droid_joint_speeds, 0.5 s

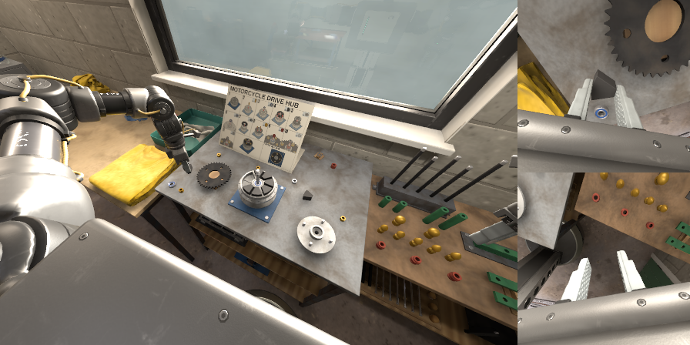R joints 135 50 -125 123 -77 23 124, 430 -359 251, 0 0 -100, 54 -84 0, 39. L joints 103 63 -120 96 -71 4 80, 473 508 65, 1 0 -100, -66 -75 -1, 32. Torso joints 762. Base. Head 22 49. Camera 122 30 605, 61 25 -75, 38 -92 0

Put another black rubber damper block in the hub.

[0.00, 0.00, 0.00, 0.00, 0.00, 0.00, 0.00, 0.65, 0.14, -0.36, 0.04, 0.35, -0.05, 0.07, 0.89, 1.00, 0.000, 0.000, 0.000, 0.000, 0.00, 0.00]
